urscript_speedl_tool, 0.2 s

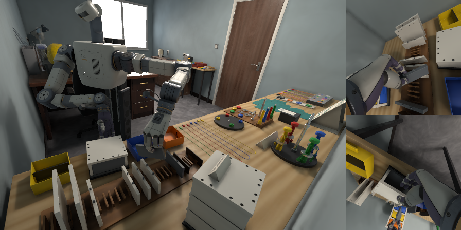R -303 450 638, 43 -1 -90, 0 100 -1, 28, tips 15 25 125, 21 68 126, 4 68 126, -12 70 122, -28 73 109. L -49 379 480, 1 100 0, 42 0 91, 7, tips 14 -36 125, 19 -58 126, 4 -58 125, -10 -40 66, -21 -39 59. Base. Camera 1314, 4 44 90, 100 -8 0

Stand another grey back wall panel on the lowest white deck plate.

speedl(in_tool([0.004, -0.151, -0.131, 0.00, -0.12, 0.00]), a=5) # right
rq_move(182) # right
set_thumb([0.000, 0.000, 0.000]) # right
set_index([0.000, 0.000, 0.000]) # right
set_middle([0.000, 0.000, 0.000]) # right
set_ring([0.000, 0.000, 0.000]) # right
set_little([0.000, 0.000, 0.000]) # right
speedl(in_tool([0.100, -0.032, -0.038, 0.00, 0.02, -0.69]), a=5) # left
rq_move(255) # left
set_thumb([0.003, -0.012, 0.000]) # left
set_index([0.011, -0.001, -0.004]) # left
set_middle([0.005, 0.007, 0.001]) # left
set_ring([0.000, 0.000, 0.000]) # left
set_little([0.000, 0.000, 0.000]) # left
set_base([0.000, 0.000, 0.00])
